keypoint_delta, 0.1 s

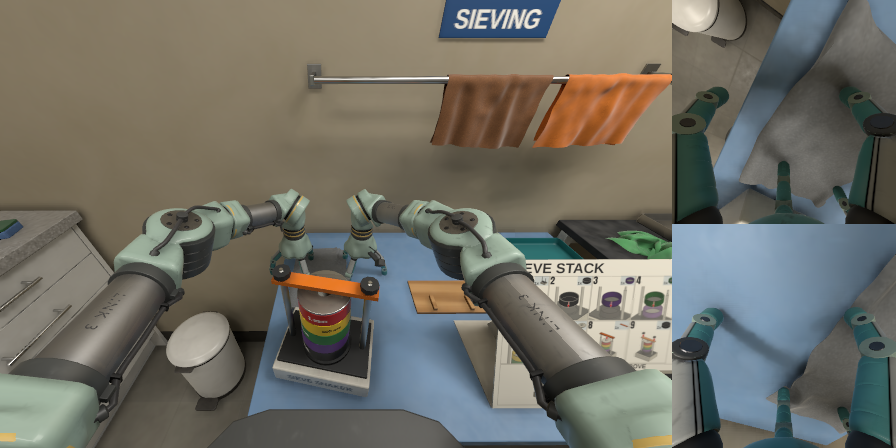R 70 571 529, 0 100 0, -100 0 1, 142, tips 0 -81 147, 70 39 147, -70 40 147. L -121 569 527, -4 100 0, 48 2 87, 133, tips 0 75 147, 65 -37 147, -64 -38 147. Base. Head 0 36. Camera 1385, 0 59 81, 100 0 0

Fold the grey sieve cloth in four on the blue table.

R491503501497498503506501495t500500500i498499501m502501500 L500501500497500497501501505t500500501i500500500m502500501 B500500500 E500499
